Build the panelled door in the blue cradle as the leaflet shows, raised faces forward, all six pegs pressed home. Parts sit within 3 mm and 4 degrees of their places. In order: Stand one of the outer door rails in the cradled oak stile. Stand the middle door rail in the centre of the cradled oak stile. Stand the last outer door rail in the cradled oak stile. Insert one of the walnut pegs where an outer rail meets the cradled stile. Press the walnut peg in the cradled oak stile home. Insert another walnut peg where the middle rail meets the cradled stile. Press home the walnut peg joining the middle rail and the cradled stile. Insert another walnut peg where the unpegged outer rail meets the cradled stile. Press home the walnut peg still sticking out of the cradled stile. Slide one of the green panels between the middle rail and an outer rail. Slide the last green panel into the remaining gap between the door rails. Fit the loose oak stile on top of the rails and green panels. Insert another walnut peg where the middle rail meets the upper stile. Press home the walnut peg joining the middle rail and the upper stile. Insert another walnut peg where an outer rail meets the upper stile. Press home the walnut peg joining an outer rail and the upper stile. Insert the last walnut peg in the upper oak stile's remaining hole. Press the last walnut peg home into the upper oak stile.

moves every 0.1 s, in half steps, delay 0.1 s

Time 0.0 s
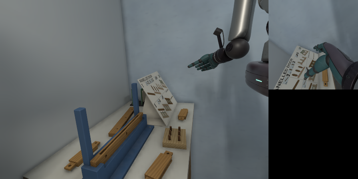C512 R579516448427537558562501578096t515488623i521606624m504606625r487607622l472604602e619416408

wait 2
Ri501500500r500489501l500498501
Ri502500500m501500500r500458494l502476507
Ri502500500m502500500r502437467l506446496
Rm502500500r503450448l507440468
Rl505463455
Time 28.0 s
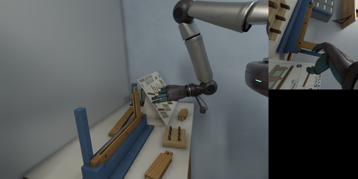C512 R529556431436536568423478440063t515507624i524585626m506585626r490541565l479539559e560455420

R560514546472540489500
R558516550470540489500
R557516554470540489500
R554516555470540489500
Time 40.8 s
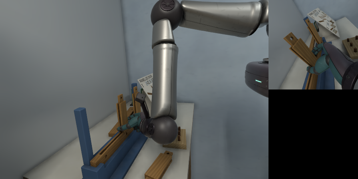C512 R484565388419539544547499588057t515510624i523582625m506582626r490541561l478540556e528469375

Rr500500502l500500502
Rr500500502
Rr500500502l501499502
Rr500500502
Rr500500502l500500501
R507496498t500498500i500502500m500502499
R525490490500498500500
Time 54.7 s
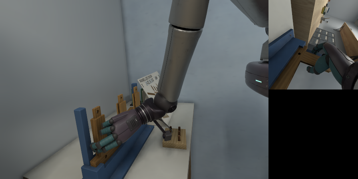C512 R468561353414540531465498406057t515511624i523582625m507583625r490540563l479540556e535459326

Rt500501500r500500502l500500503
Rr500500502l500500502
Rr500500502
Rl501500501
Rr500500501
R504498500t500499500i500501500m500501500
R512494496l500499501
R522488493t500498500i500502500m499502500
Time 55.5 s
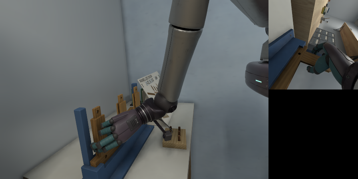C512 R469561353414540531465498406056t515511624i523582625m507583625r490540566l479540559e535459326

R531484491i500502500
R534482489m500501500
R526488493
R516492497
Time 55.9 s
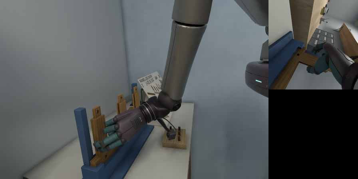C512 R472559352414540531465498406059t515510624i523584625m506584625r490540566l479539560e536457325

hold
hold
hold
Rt500499500i500501500m500499500
Rt500495501i498507501m499488496
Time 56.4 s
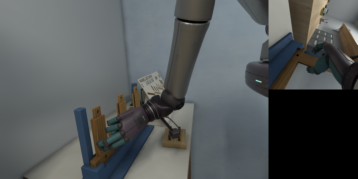C512 R474558351414540531465498406060t515509624i523584625m507584625r490540566l479539560e536456325

Rt500487501i495514501m498471481
Rt500482499i494518498m499465463
Rt500485498i494513497m501475461
Rt500491498m501489473
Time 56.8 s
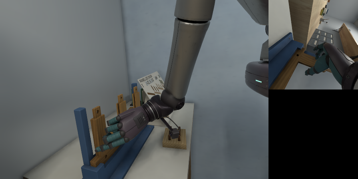C512 R474558351414540531465498406068t515492624i517603625m505547589r490540566l479539560e536456325

hold
Rm500499493
hold
R516498504500504494500t500511502i500489502
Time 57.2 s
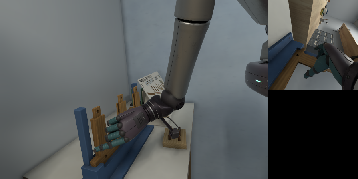C512 R474558351414540531465498406072t515488623i515606624m506544576r490540566l479539560e536456325

R540498509499510480500i500488502
R563496515499516470500t500514501i500487501
R579494523498518461500t500510500i500489500
R588492533495516457500t500508499i500490499
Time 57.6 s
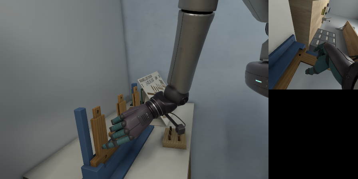C512 R481558353422551536459502409048t515504625i515589626m506544574r490540566l479539560e540449324

R594492546494514455500t500509500i500489500
R600494557491512456500t500510500i500488500
R605496568488508457500t500510500i500488500e515442557
R611498574487504461500t500509500i500488500e504458568
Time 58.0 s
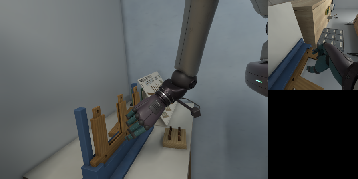C512 R494558360436567539455508411031t515513625i515576626m506544574r490540566l479539560e543441328

R612502577486500465500t500509500i500495500e495474575
R614508577484498470500t500509500i499495500e483492584
R616516576482498474500t500503499i500494499l500500499e473510588
R617522574482496480500t501513496i502482495m500500498r500500498l500500498e464530595
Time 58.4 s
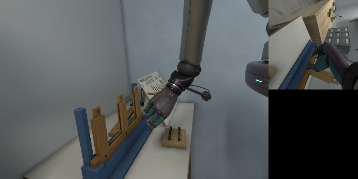C512 R512559371450580533456510411016t515524625i515568626m506543574r490540566l479539560e543435339

R618528573482496485500t500505499i500495499m501500500r500500499l501500500e457546601
R617534570481496488500t501516496i501488496m500500498r500500498l501500499e454564611
R614542567482498491500t500499501i499504502m500500501r500500501l500500501
R592552556485498494500t501510497i502492497m500500498r500500499l500501499
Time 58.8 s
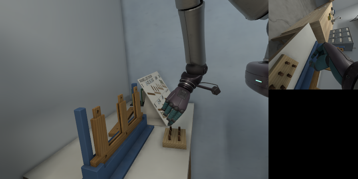C512 R531564382457587524459504409000t516536622i517554622m506543573r490540565l479539559e537441355

R556566538489498496500t499492503i498511503m500500501r500500501l500500501
R524564522m500500501r500500501
R505546508
R501522503500500500500
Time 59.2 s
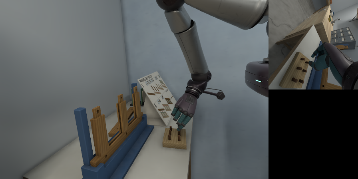C512 R539574388458589518460500408008t515530624i515564625m506543574r490540566l479539559e531455370

Ri500501500
R502500501
hold
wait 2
R502516501
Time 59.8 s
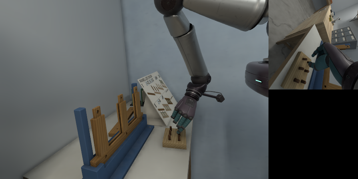C512 R539576388458589518460500408010t515529625i515565625m506544574r490540566l479539560e531458371

R504532501501500503500
R504542501
R504538501
R504526501
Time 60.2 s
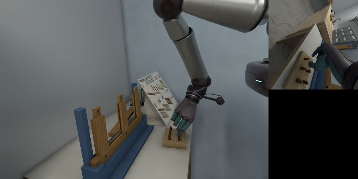C512 R539579388458589519460500408010t515529625i515565625m506544574r490540566l479539560e530461373

Rt500506500i500496500
R502506501
R500504500t500506500i500495500
Rt500506499i500495500
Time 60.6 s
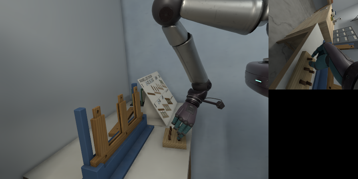C512 R540583389458589519460500409005t515533625i515562625m506543574r490540566l479539560e529465374

Rt500506500i501495500
Rt500505500i501495500
Rt501503499i501496499
Rt501507497i501492497m500500497r500500497l500500498
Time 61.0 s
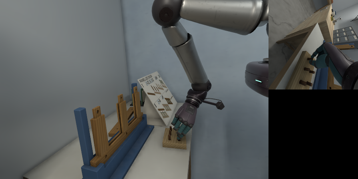C512 R539583388458589519460500408000t515537625i516559626m506543574r490540566l479539560e529465374

Ri501493497l501500497
Rt501509497i501491497m500500497r500500497
Ri501492498m500500497r500500497l501501497
Rm500500497r500500497
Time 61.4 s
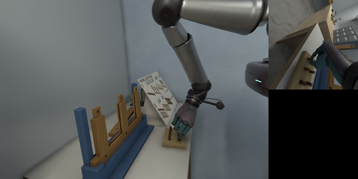C512 R539583388458589519460500408000t515537624i516557625m506544571r490540563l479539557e529465374

hold
Rm500500497r500501497l500500498
hold
hold
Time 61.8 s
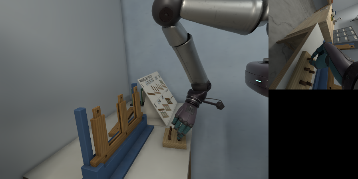C512 R539583388458589519460500408000t515537624i516557626m506544567r490541559l479540554e529465374

R502484501m500501498r499501499l500501499
R502468501500502500500
R494456498494510500500
R486454492487522499500e512452490
